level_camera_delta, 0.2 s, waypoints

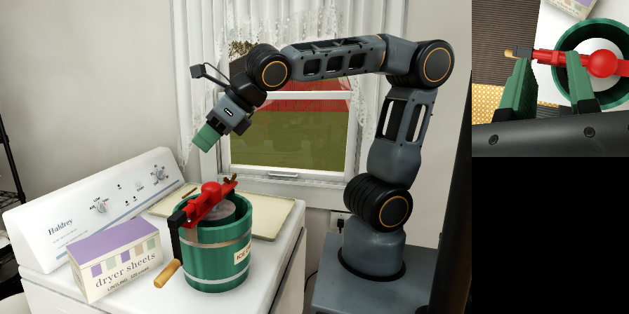R -69 145 570, -68 73 8, 12 1 99, 30. Base. Camera 525, -1 31 95, 100 4 0

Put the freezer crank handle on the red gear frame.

done
